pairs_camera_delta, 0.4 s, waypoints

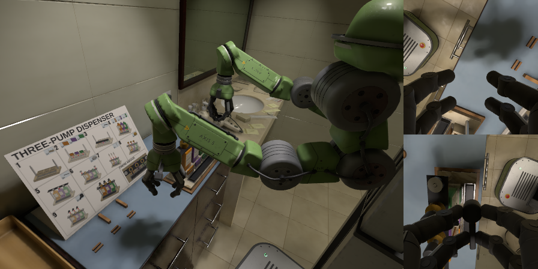R 71 -77 874, -10 84 53, 91 29 -30, 17, tips 18 -14 146, 18 18 145, -18 11 146, -18 -7 146. L -111 162 616, -9 84 53, -99 -10 0, 36, tips 18 26 146, 18 -27 146, -18 -25 146, -18 26 146. Base. Camera 650, 8 -85 -52

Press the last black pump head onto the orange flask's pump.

R: position x=-58 y=+26 z=-64 rotation rx=+4.2 ry=-38.2 rz=-24.1 grip=-15 thumb thumb_x=+0 thumb_y=+16 thumb_z=-7 index index_x=+0 index_y=-22 index_z=-9 middle middle_x=+0 middle_y=-23 middle_z=-12 ring ring_x=+0 ring_y=+22 ring_z=-12 | L: grip=-1 index index_x=+0 index_y=+0 index_z=+0 middle middle_x=+0 middle_y=+0 middle_z=+0 ring ring_x=+0 ring_y=+0 ring_z=+0 | base forward=+0 left=+0 turn_left=+0.0
